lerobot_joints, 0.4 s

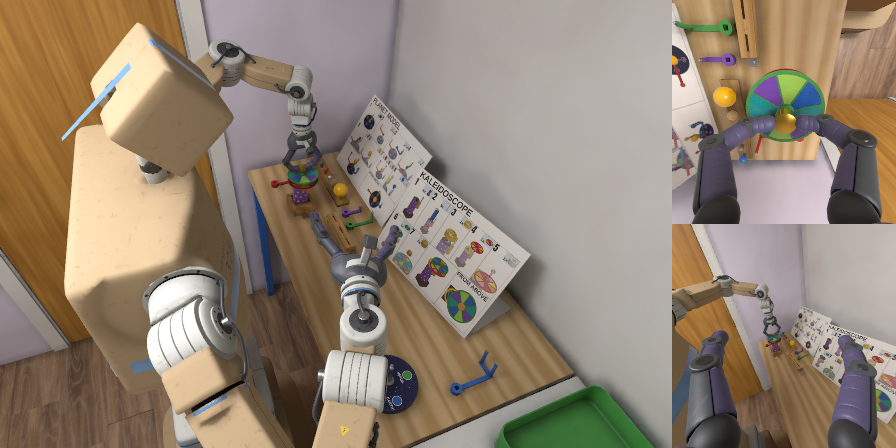R joints 27 62 -3 143 -39 11 -165, 325 -124 532, 33 94 -7, 92 -34 -21, 126, tips 0 -74 146, 0 74 147. L joints 101 55 -121 80 -69 10 119, 401 473 201, 0 0 -100, -100 -7 0, 20, tips 0 20 130, 0 -16 130. Torso joints 616. Base. Camera 85 -648 1098, 26 67 -70, 94 -34 2
{"right_j1.pos": 26.7, "right_j2.pos": 61.7, "right_j3.pos": -3.4, "right_j4.pos": 143.2, "right_j5.pos": -38.7, "right_j6.pos": 11.4, "right_j7.pos": -165.3, "right_grip.pos": 100, "right_thumb_x.pos": 0.0, "right_thumb_y.pos": -74.4, "right_thumb_z.pos": 146.1, "right_index_x.pos": 0.0, "right_index_y.pos": 73.6, "right_index_z.pos": 146.7, "left_j1.pos": 101.2, "left_j2.pos": 55.0, "left_j3.pos": -120.6, "left_j4.pos": 80.1, "left_j5.pos": -69.5, "left_j6.pos": 9.6, "left_j7.pos": 119.2, "left_grip.pos": 15, "left_thumb_x.pos": 0.0, "left_thumb_y.pos": 19.9, "left_thumb_z.pos": 129.5, "left_index_x.pos": 0.0, "left_index_y.pos": -16.2, "left_index_z.pos": 130.2, "t1.pos": 615.9, "forward.pos": 0.0, "left.pos": 0.0, "turn_left.pos": 0.0}

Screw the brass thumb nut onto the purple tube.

{"right_j1.pos": 26.7, "right_j2.pos": 61.7, "right_j3.pos": -3.4, "right_j4.pos": 143.2, "right_j5.pos": -38.7, "right_j6.pos": 11.4, "right_j7.pos": -165.3, "right_grip.pos": 100, "right_thumb_x.pos": 0.0, "right_thumb_y.pos": -74.4, "right_thumb_z.pos": 146.1, "right_index_x.pos": 0.0, "right_index_y.pos": 73.6, "right_index_z.pos": 146.8, "left_j1.pos": 104.3, "left_j2.pos": 54.2, "left_j3.pos": -126.5, "left_j4.pos": 81.5, "left_j5.pos": -66.2, "left_j6.pos": 11.6, "left_j7.pos": 67.8, "left_grip.pos": 4, "left_thumb_x.pos": 0.0, "left_thumb_y.pos": 13.5, "left_thumb_z.pos": 126.6, "left_index_x.pos": 0.0, "left_index_y.pos": -5.4, "left_index_z.pos": 125.2, "t1.pos": 615.9, "forward.pos": 0.0, "left.pos": 0.0, "turn_left.pos": 0.0}
